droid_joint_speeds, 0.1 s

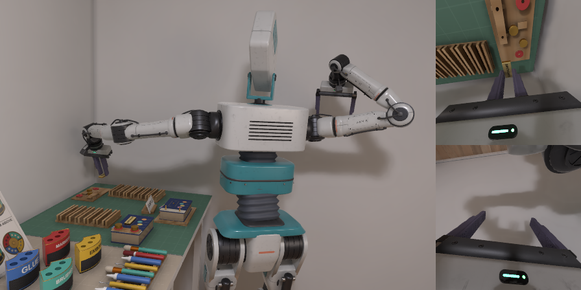R joints 73 135 5 134 -44 109 -120, 152 -391 475, 46 -33 -82, 58 81 1, 128. L joints 62 67 -60 42 102 -67 -54, 541 629 101, 42 -17 -89, 37 93 0, 21. Torso joints 399. Base. Camera -1123 461 561, 95 -24 -17, -23 -97 6

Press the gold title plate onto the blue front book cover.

[0.02, 0.00, -0.01, 0.00, 0.00, 0.01, 0.00, 0.00, -0.01, 0.01, 0.00, 0.02, 0.00, 0.00, 0.01, 1.00, 0.001, 0.000, 0.000, 0.00]
